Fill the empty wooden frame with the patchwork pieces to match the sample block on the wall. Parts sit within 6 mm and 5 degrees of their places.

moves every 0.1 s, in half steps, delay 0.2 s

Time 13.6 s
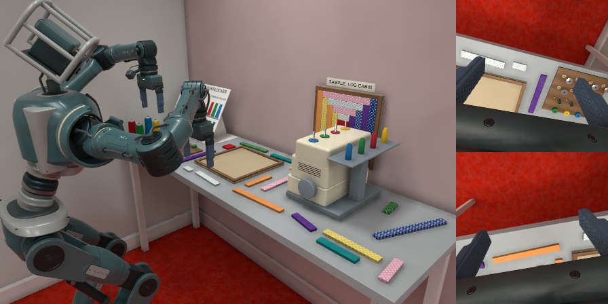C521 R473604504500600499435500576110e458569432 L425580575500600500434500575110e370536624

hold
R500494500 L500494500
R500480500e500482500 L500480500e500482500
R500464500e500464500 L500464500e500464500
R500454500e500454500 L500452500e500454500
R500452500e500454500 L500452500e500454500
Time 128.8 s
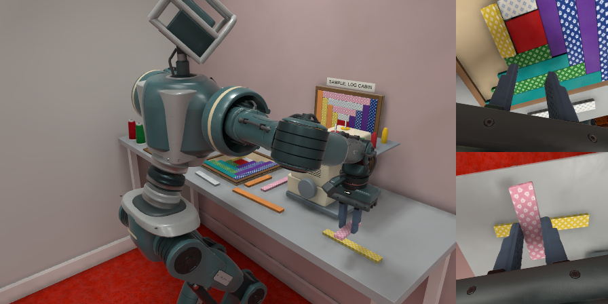C521 R572631447500600500431500573023e525550393 L498631595500600500510500401034e436561634

B493537500
B493538500
R500500500 B493538500
B493536500
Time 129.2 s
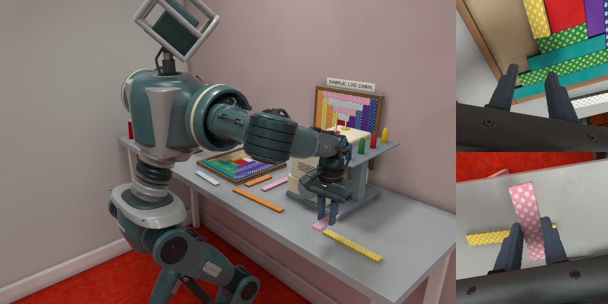C521 R558631458500600500431500573023e510550406 L485631607500600500510500401034e421561647

B493534500
B494532500
B494530500
B495527500
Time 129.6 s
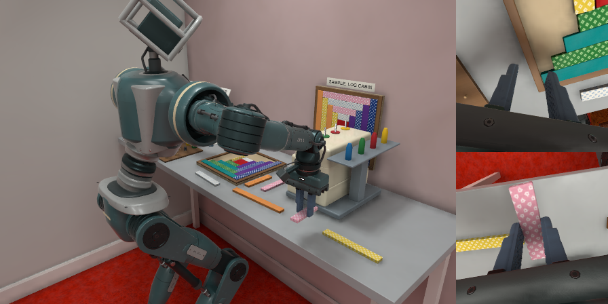C521 R546631469500600500431500573023e499550416 L473631617500600500510500401034e409561657

B496523500
B497518500
B497514500
B498509500
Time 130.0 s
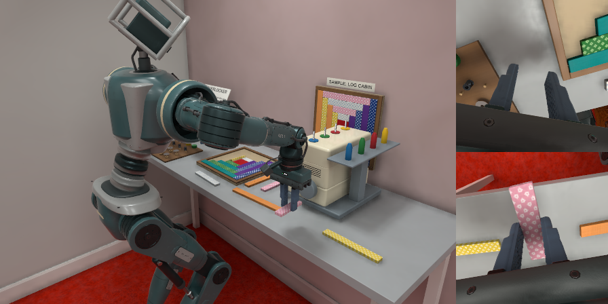C521 R538631476500600500431500573023e491550423 L464631625500600500510500401034e401561664

B499504500
hold
hold
hold
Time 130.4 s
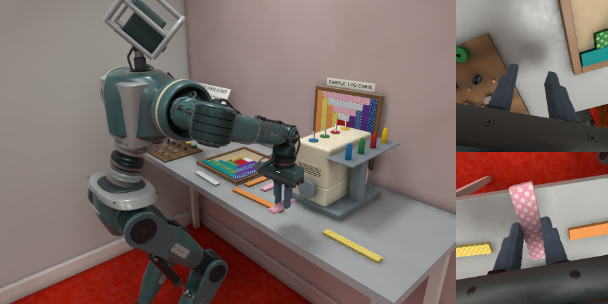C521 R535631478500600500431500573023e489550424 L462631627500600500510500401034e399561665

hold
R492498529500496500500
R485496563500490500500
R480494591498480499500
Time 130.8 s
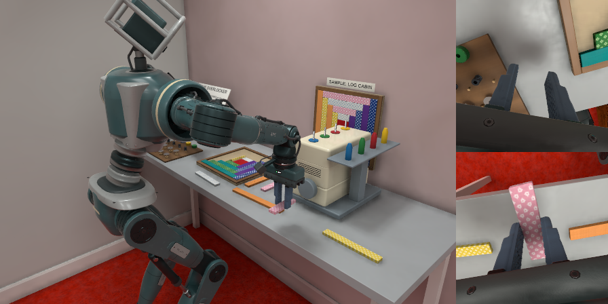C521 R535631480500600500431500572023e490551425 L462631627500600500510500401034e400561665

R475494609500470500500
R471494618500460500500
R469492622500456500500
R470492620500454500500
